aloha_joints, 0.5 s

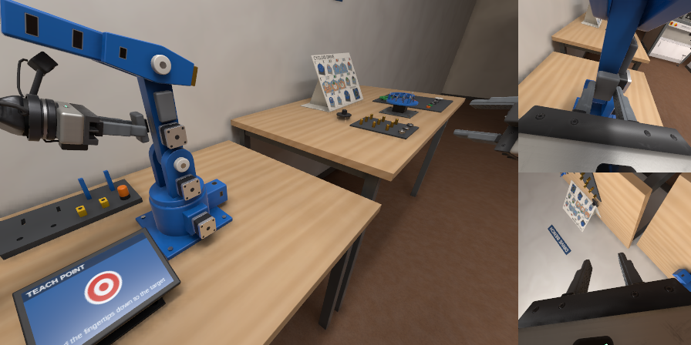R joints 67 55 -45 93 74 -38 -62, 640 -253 304, 86 45 -22, -38 29 -88, 48. L joints 122 96 -107 109 -64 38 155, 488 377 281, 82 -46 -34, -49 -87 0, 33. Torso joints 235. Base. Head 15 30. Camera 127 23 433, 84 22 -50, 26 -97 0
[2.122, 1.673, -1.862, 1.902, -1.114, 0.671, 2.704, 0.30, 1.171, 0.963, -0.791, 1.616, 1.291, -0.672, -1.077, 0.43, 0.235, 0.000, 0.000, 0.000, 0.262, 0.524]

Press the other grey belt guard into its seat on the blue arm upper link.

[2.108, 1.631, -1.866, 1.882, -1.120, 0.649, 2.722, 0.20, 1.171, 0.962, -0.791, 1.616, 1.291, -0.672, -1.077, 0.43, 0.235, 0.000, 0.000, 0.000, 0.262, 0.524]
